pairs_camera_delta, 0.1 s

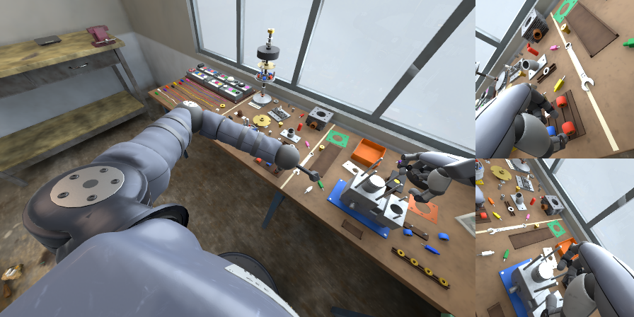R 426 65 405, 0 61 79, 18 -78 60, 25, tips 16 19 106, 16 75 108, 6 43 74, -10 40 66, -22 39 59. L 176 36 673, -18 51 84, -55 66 -51, 15, tips 15 -26 124, 15 -68 125, 6 -44 75, -10 -40 66, -22 -39 60. Base. Head 35 52. Camera 1383, 0 -62 -79

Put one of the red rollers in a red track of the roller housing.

R: position x=+0 y=+0 z=+0 grip=+1 thumb thumb_x=+0 thumb_y=-1 thumb_z=+0 index index_x=+0 index_y=+0 index_z=+0 middle middle_x=+0 middle_y=+0 middle_z=+0 ring ring_x=+0 ring_y=+0 ring_z=+0 little little_x=+0 little_y=+0 little_z=+0 | L: position x=+0 y=+3 z=+4 rotation rx=+0.0 ry=+0.1 rz=-0.1 grip=-1 thumb thumb_x=+0 thumb_y=+0 thumb_z=+0 index index_x=+0 index_y=+0 index_z=+0 middle middle_x=+0 middle_y=+0 middle_z=+0 ring ring_x=+0 ring_y=+0 ring_z=+0 little little_x=+0 little_y=+0 little_z=+0 | base forward=+0 left=+0 turn_left=+0.0
